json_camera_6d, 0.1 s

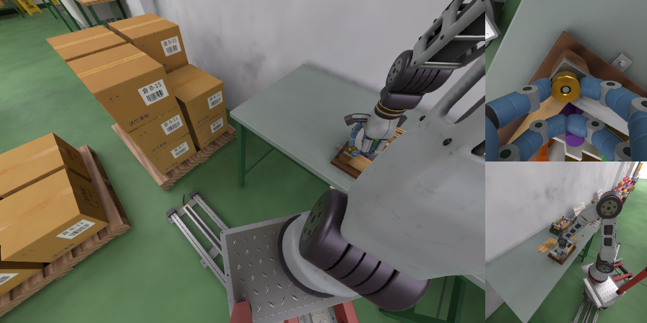R 388 -42 537, 12 56 82, 13 -83 55, 21, tips 18 -18 146, 18 19 146, -18 6 142, -18 -5 141. Base. Camera 519, 0 -56 -83
{"arm": {"position": [0.388, -0.042, 0.537], "rotation": [-0.984, -0.040, 0.175, 0.131, -0.826, 0.549], "gripper": 0.021, "thumb": [0.018, -0.018, 0.146], "index": [0.018, 0.019, 0.146], "middle": [-0.018, 0.006, 0.142], "ring": [-0.018, -0.005, 0.141]}, "base": [0.000, 0.000, 0.000]}

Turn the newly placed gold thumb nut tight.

{"arm": {"position": [0.385, -0.036, 0.533], "rotation": [-0.805, -0.415, 0.425, 0.585, -0.675, 0.449], "gripper": 0.006, "thumb": [0.018, -0.002, 0.139], "index": [0.018, -0.005, 0.135], "middle": [-0.018, -0.004, 0.136], "ring": [-0.018, 0.004, 0.136]}, "base": [0.000, 0.000, 0.000]}
